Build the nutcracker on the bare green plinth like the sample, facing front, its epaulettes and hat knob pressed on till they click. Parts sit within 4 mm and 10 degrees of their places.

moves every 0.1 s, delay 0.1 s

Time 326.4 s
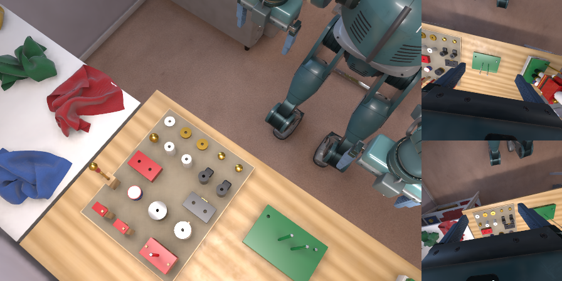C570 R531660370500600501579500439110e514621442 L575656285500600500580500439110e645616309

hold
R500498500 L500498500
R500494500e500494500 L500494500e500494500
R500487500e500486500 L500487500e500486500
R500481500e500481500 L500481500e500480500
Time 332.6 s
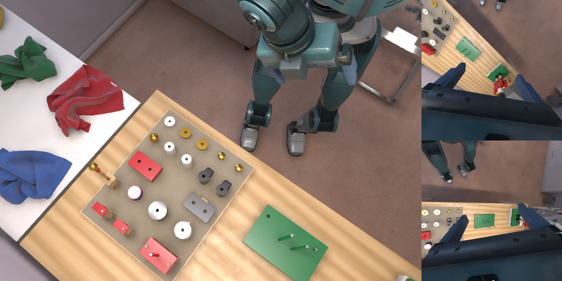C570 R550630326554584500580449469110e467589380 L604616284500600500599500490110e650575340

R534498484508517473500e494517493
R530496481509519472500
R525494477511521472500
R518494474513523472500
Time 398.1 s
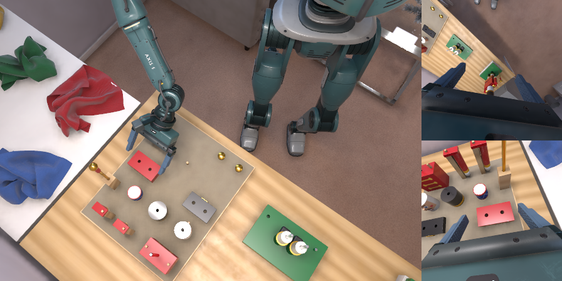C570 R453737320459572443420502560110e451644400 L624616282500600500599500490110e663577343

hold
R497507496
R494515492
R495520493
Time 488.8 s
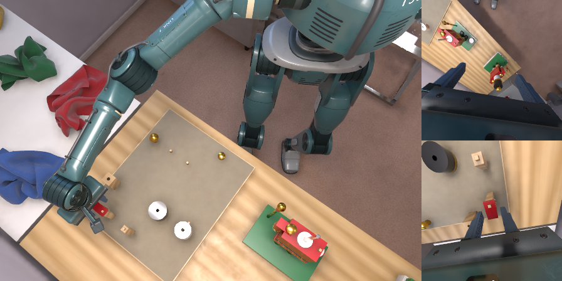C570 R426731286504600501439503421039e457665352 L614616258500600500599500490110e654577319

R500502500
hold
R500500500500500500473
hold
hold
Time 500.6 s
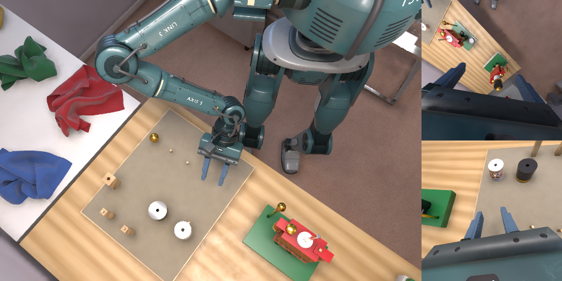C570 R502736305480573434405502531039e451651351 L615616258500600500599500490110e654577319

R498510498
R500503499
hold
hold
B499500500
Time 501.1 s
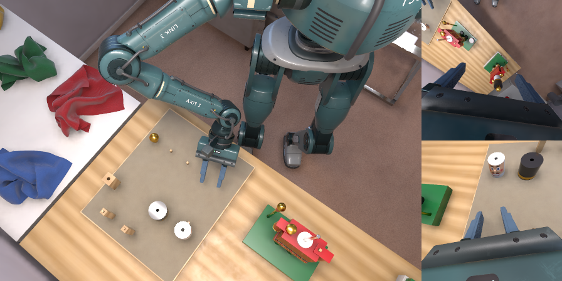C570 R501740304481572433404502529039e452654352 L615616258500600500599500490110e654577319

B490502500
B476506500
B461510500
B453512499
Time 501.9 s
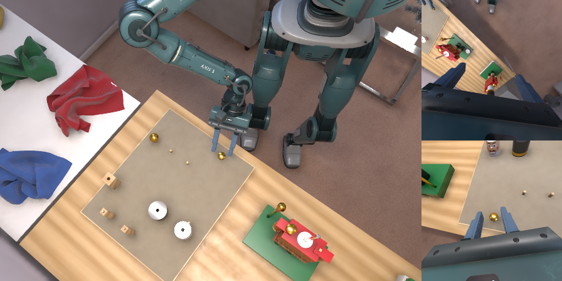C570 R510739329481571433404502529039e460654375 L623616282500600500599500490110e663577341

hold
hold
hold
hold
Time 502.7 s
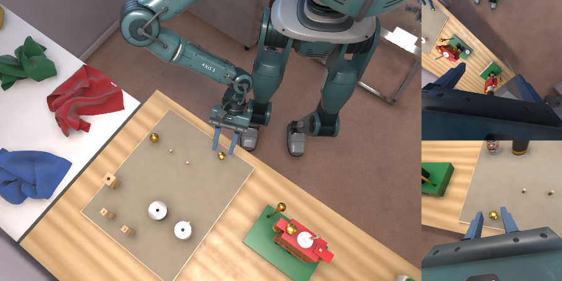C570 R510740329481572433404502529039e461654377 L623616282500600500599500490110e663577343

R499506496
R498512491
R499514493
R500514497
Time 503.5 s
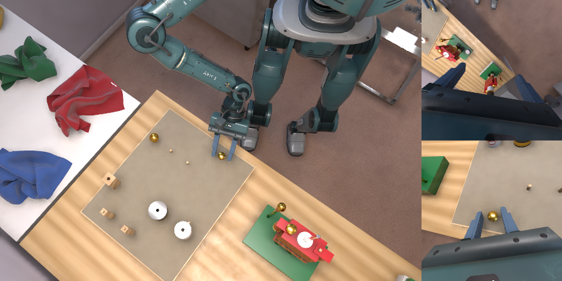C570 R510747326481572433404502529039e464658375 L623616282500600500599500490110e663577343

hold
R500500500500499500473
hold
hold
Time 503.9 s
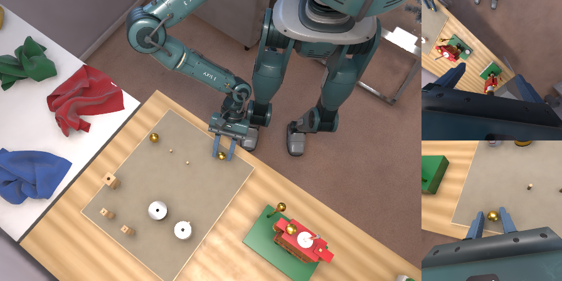C570 R510747326482572433404502528031e464658375 L623616282500600500599500490110e663577343

hold
hold
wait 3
R501491500
R503482500
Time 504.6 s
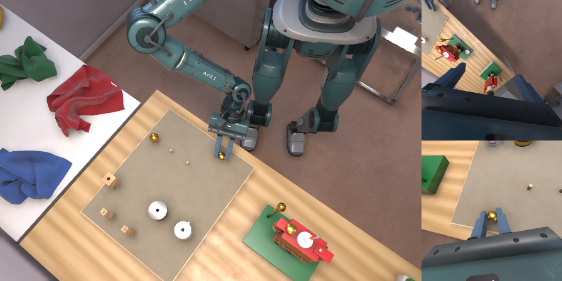C570 R510747326482572433404502528022e464658375 L623616282500600500599500490110e663577343

R511477499
R521476497
R532476492e513501479
R541476489e521505471
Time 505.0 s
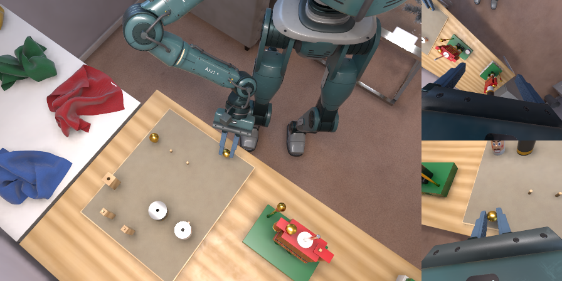C570 R514738326482572433404502528022e463656374 L623616282500600500599500490110e663577343

R545476485e526507468
R545477483e529506468
R543476480
R540475478
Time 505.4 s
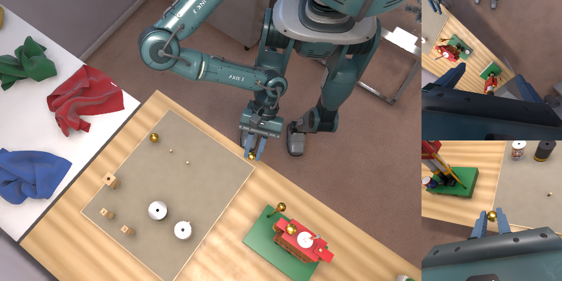C570 R533728320482572433404502528022e473658361 L623616282501600500599500490110e663577343

R538474475
R536473472
R532471470
R529470468
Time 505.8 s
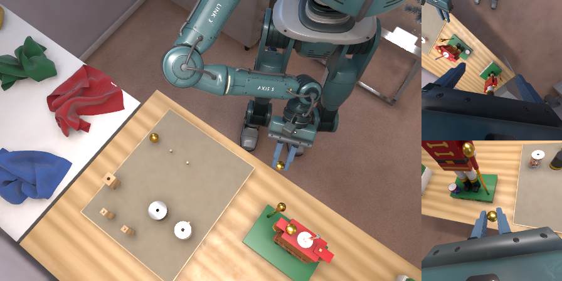C570 R549717309482572433404502528022e486657349 L623616282501600500599500490110e663577343

R525470466
R521470464
R517470462499500499500
R514470461
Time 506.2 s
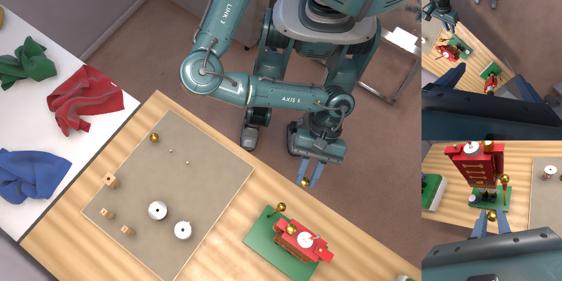C570 R560704295482572433404501528022e496651341 L623616282501600500599500490110e663577343

R509472459
R505475458
R500479459
R497483463
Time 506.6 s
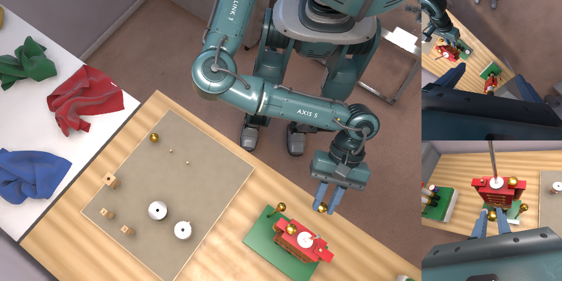C570 R565692277482572433404502528022e503644337 L623616282500600500599500490110e663577343

R496489471
R496494480
R498497490
R499499497
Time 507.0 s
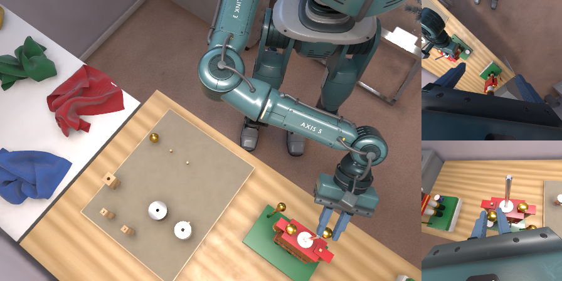C570 R563687264482572433404503528022e506641335 L623616282500600500599500490110e663577343

hold
hold
R497501491
R494501483501501500500
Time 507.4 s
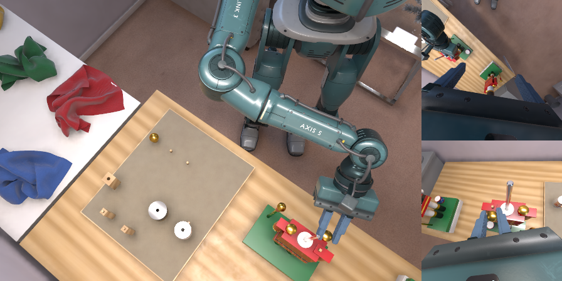C570 R563687263483572433404503528022e506641335 L623616282500600500599500490110e663577343

R494503483
R495505487
R497506493
R499506498
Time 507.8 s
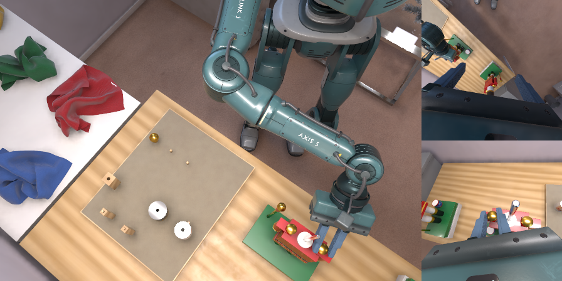C570 R561689256482572434404503529022e507641335 L623616282500600500599500490110e663577343

R500506500
R500506500
hold
hold
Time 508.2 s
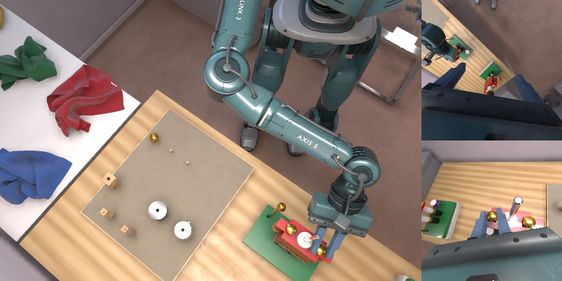C570 R561691256482572433404502529022e508643335 L623616282500600500599500490110e663577343

hold
R500501500
R500501500500500500510
R500501500500500500506
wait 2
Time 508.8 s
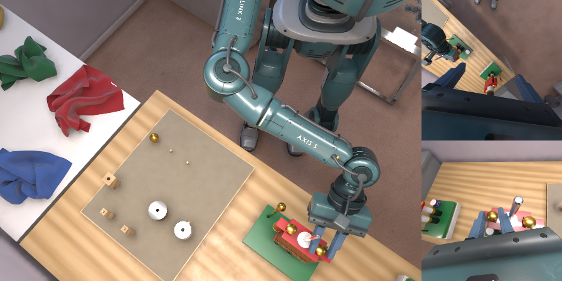C570 R561691256482572433404503529030e508643335 L623616282500600500599500490110e663577343

hold
R500495500
R500491500
R500490500
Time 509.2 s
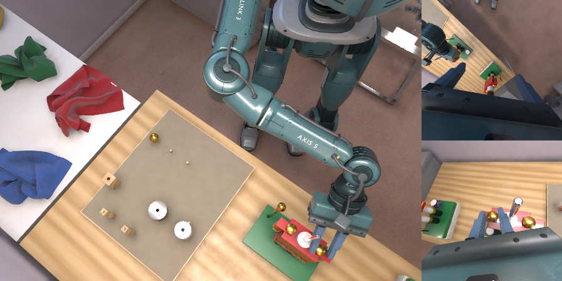C570 R561690256482572433404503529028e508643335 L623616282500600500599500490110e663577343

R501492500
hold
hold
R500500500
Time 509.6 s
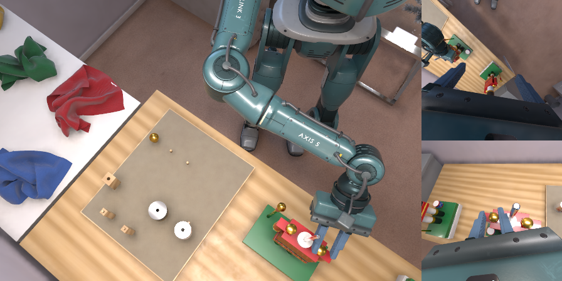C570 R561687256482572433404503529028e508641334 L623616282500600500599500490110e663577343

R500500500500500500472
hold
R500499500
hold
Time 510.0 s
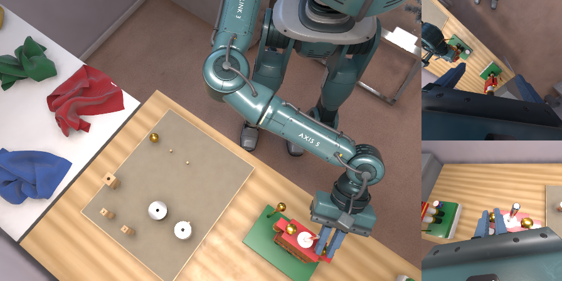C570 R561687256482572433404503529008e508641334 L623616282500600500599500490110e663577343

hold
hold
R499501500
R500502500
R500504500
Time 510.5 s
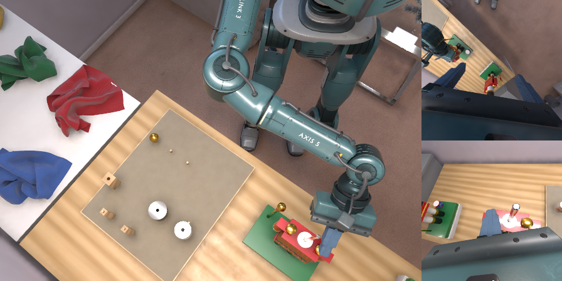C570 R561687256482572433404503529000e508641334 L623616282500600500599500490110e663577343

R500506500
R500507500
R500511501
R500513501
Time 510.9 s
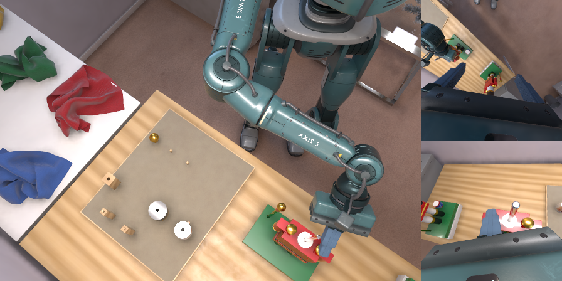C570 R561688256482572433404503528000e508642335 L623616282500600500599500490110e663577343

R499516502
R499517502
hold
hold
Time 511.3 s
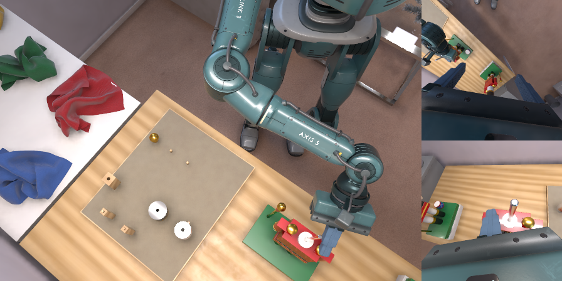C570 R562688256482570431404503528000e508642335 L623616282500600500599500490110e663577343

hold
R500497505502500500500e498493499
R501480511501500500500
R501468514499501500500
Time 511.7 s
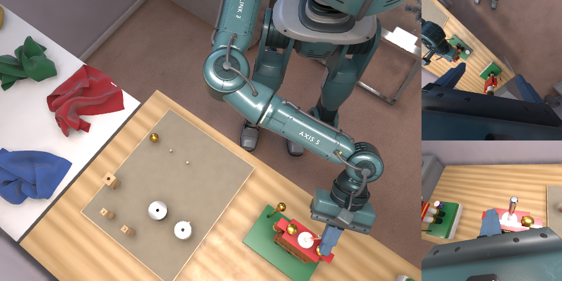C570 R562688258482571432404503528000e507641335 L623616282500600500599500490110e663577343

R500469521
R495476524
R490485524
R483494525
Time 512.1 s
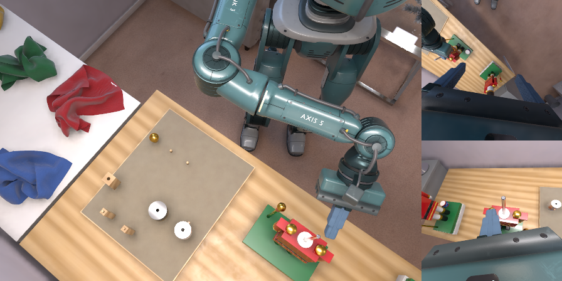C570 R561676266482570431404503529000e502635335 L623616282500600500599500490110e663577343

R477501526501500500510
R470508525
R465515523501500500519
R460522520
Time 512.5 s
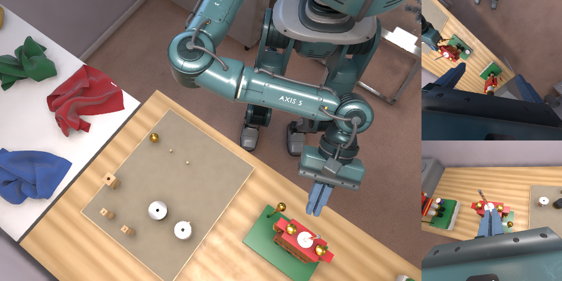C570 R551675276482570431404503529009e490635341 L623616282500600500599500490110e663577343

R456526517500500500514
R454528513
R453529509501501500515
R453530505
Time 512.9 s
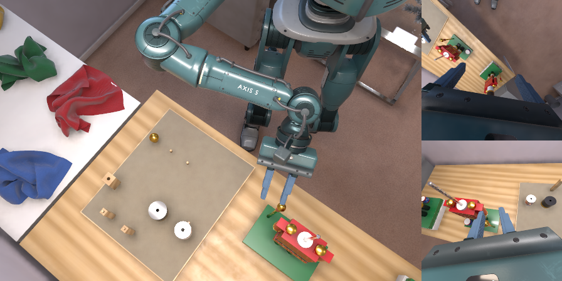C570 R533685284482570431404503529032e474640353 L623616282500600500599500490110e663577343

R453531501501500500515
R453531498
R453531495500500501511e485500522
R454532492e489502518
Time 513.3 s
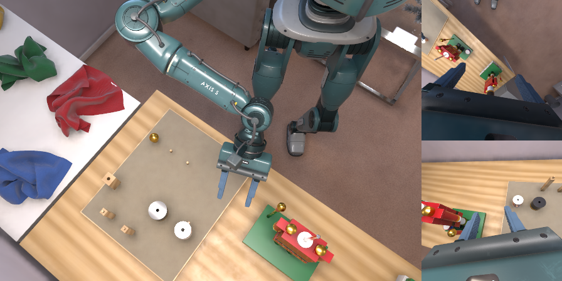C570 R513699285481571432404503529055e463643366 L623616282500600500599500490110e663577343

R456533489501501500500
R459535486
R463537484
R471538484
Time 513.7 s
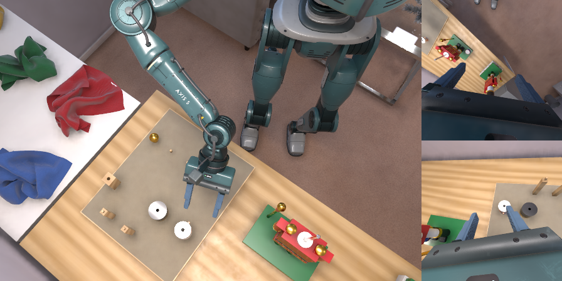C570 R493713280480572433405502530063e461645372 L623616282500600500599500490110e663577343

R479537485
R488531488
R495522492
R499511496
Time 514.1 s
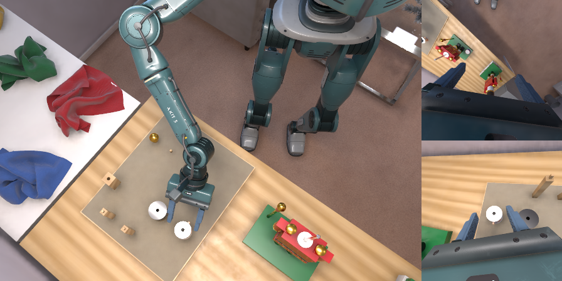C570 R483729274480572433405502530063e464651369 L623616282500600500599500490110e663577343

hold
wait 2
R500500500
R500501499
R499508495
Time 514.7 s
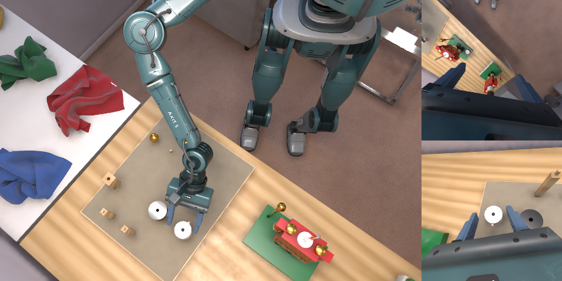C570 R483732273480571433405502530063e465652368 L623616282500600500599500490110e663577343

R498516492
R498520494
R499520497
R500515499
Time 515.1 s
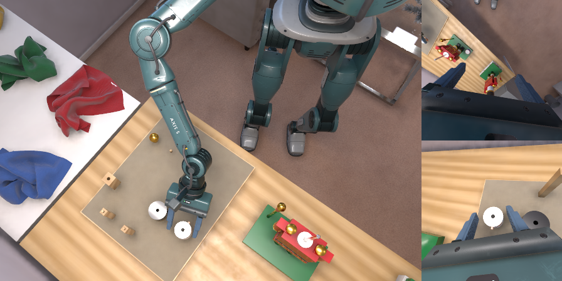C570 R483738270480572433405503531063e469656365 L623616282500600500599500490110e663577343

R500511500
hold
hold
R501500500
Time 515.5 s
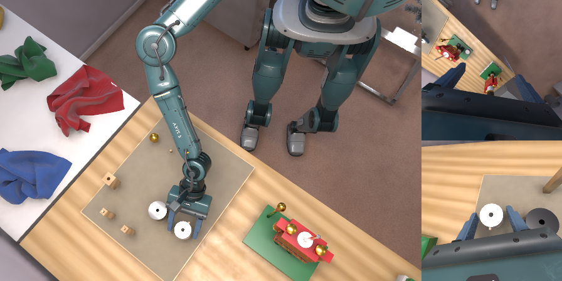C570 R482743270480572433405502531063e471659364 L623616282500600500599500490110e663577343

R500500500500499500473
hold
hold
hold
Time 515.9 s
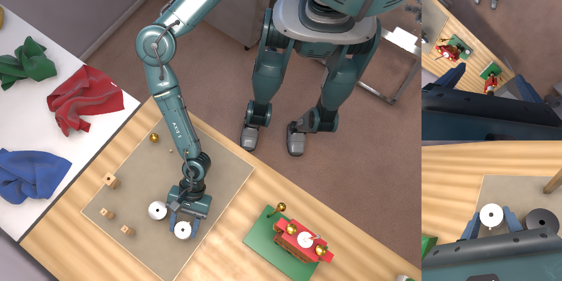C570 R482743270481571433405503530046e471659364 L623616282500600500599500490110e663577343

hold
hold
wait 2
R501491500
R502480501
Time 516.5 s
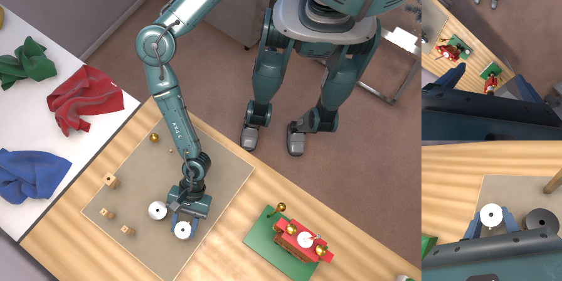C570 R482742270481572433405503530043e471659364 L623616282500600500599500490110e663577343

R507470502
R514465504
R523461505
R530459506
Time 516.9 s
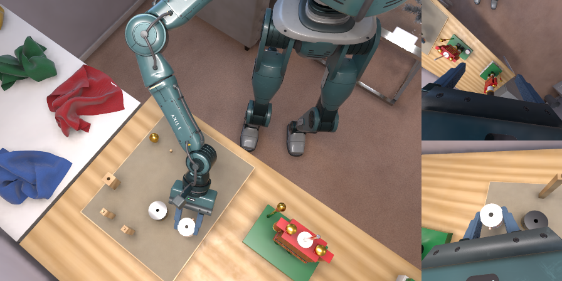C570 R487729271481571433405502530043e467653366 L623616282500600500599500490110e663577343

R534460507e497483496
R535461508
R536463508
R538464507
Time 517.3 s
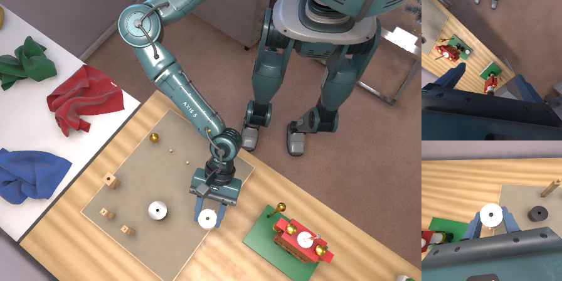C570 R501711275481571433404502529043e465646365 L623616282500600500599500490110e663577343

R539464507
R539464507
R539465507500499500500
R539465507
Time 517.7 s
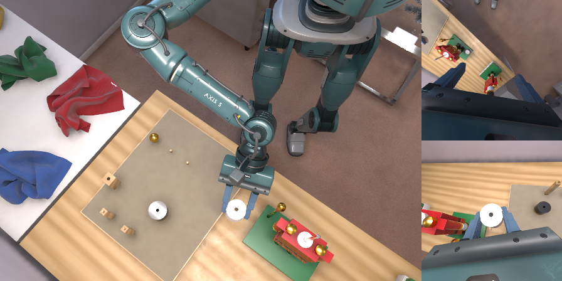C570 R518696278481572433404502529043e468642360 L623616282500600500599500490110e663577343

R539466507
R540465506
R540465505e524484477
R540465504e527483477
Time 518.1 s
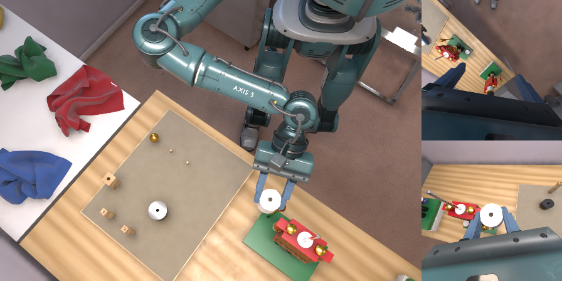C570 R535680281482572433404502528043e475637351 L623616282501600500599499490110e663577343

R540464501e528481478
R538465499e531482479
R533467495
R527472491
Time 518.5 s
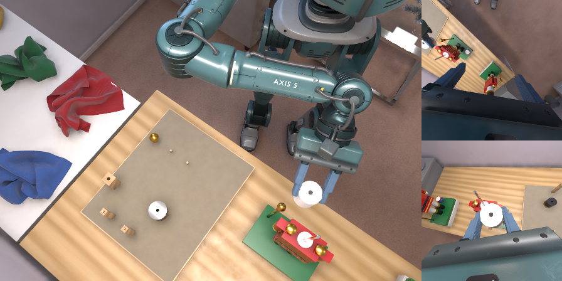C570 R552665281482572433404502528043e488629342 L623616282500600500599500490110e663577343

R516481487
R506489487
R500496492
R500499497
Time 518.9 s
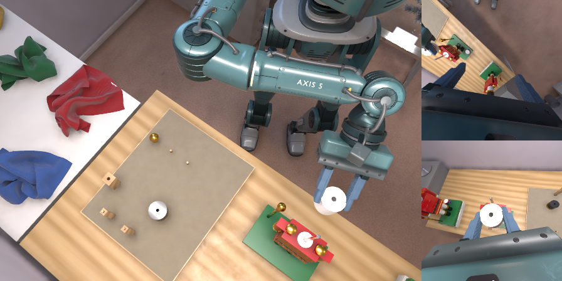C570 R558658277482572433404502528043e496625338 L623616282500600500599500490110e663577343

hold
R500500500
R499500498
R496500490
R494500481
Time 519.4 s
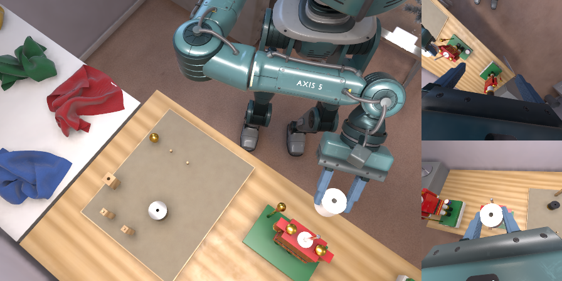C570 R558658276482572433404502528043e496625338 L623616282500600500599500490110e663577343

R493501475
R493501473
R493502477
R495503483
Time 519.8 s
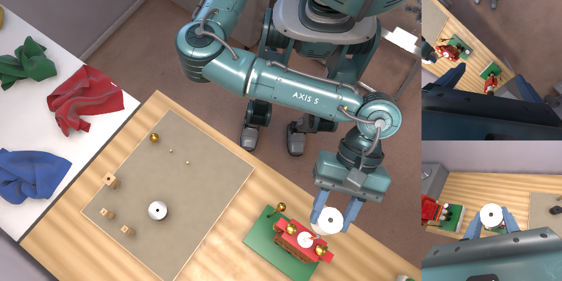C570 R555659266482572433404502528043e497625337 L623616282500600500599500490110e663577343

R497505490
R499506496
R500507500
R500506501
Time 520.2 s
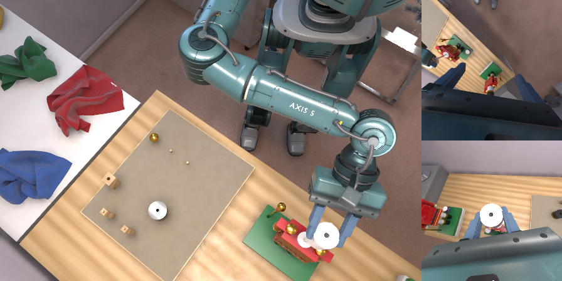C570 R553661261482572433404502528043e498626337 L623616282500600500599500490110e663577343

hold
R500501500
hold
hold
R500510500
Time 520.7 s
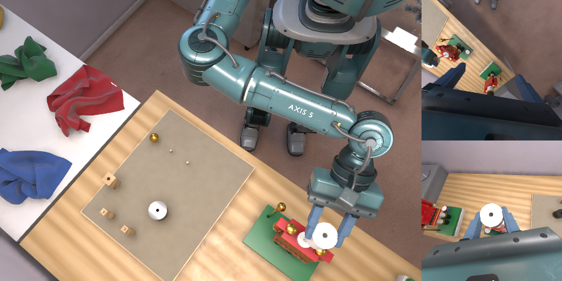C570 R553662261482572433404502528043e498627337 L623616282500600500599500490110e663577343

R500521500
R500531500500501500500
R500535500
R500536501
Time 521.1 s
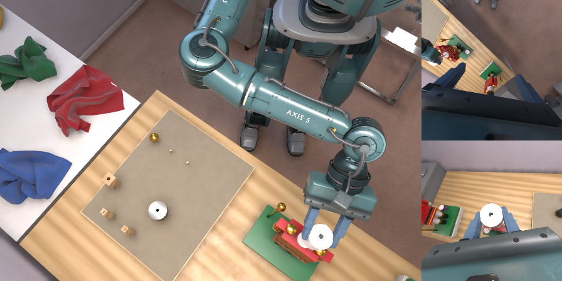C570 R553670261481572433404502529043e498631337 L623616282500600500599500490110e663577343

R500532501
R500523500
R500515500
R500507500
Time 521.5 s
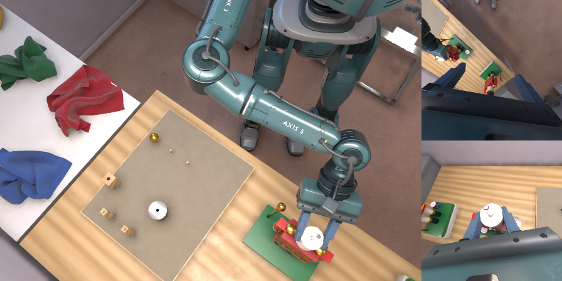C570 R553684261481572433404502529043e499638337 L623616282500600500599500490110e663577343

R500503500500500500510
hold
hold
hold
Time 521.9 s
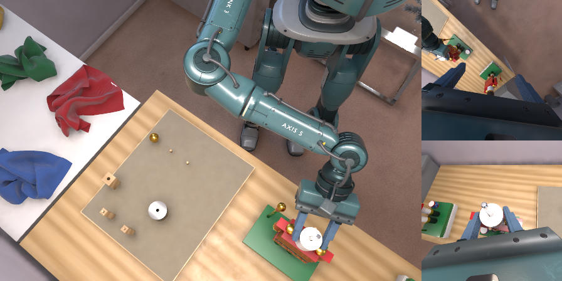C570 R553686261481572433404502529053e499639337 L623616282500600500599500490110e663577343

hold
hold
R502493507
R503485514
R502482518
